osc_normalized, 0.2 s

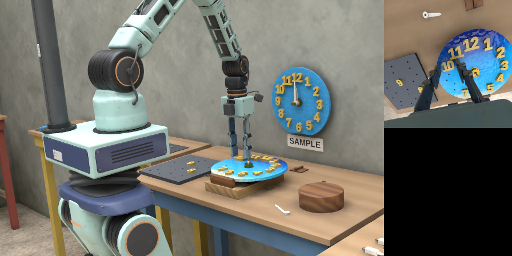R 501 65 87, 0 0 -100, 4 -100 0, 45. Base. Camera -623 -1126 535, 60 77 -21, 77 -63 -8

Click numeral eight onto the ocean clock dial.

[-0.063, 0.092, 0.069, 0.000, 0.000, 0.000, 0.55, 0.000, 0.000, 0.000]
